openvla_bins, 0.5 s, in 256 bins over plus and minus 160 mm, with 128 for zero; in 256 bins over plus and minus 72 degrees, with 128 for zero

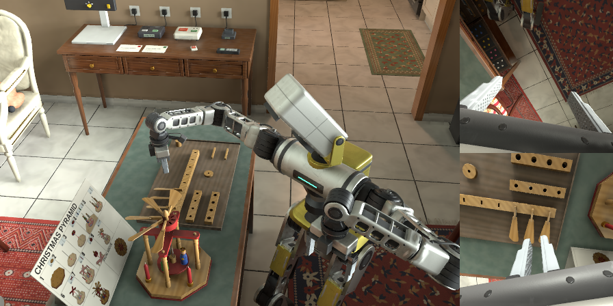R -246 58 1737, 7 79 60, 22 58 -79, 16. L 257 287 1188, 2 80 60, 69 43 -59, 110. Base. Camera 2097, -2 -80 -60

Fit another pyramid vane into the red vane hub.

146 159 215 129 157 147 42 128 128 128 128 128 128 255 128 128 128
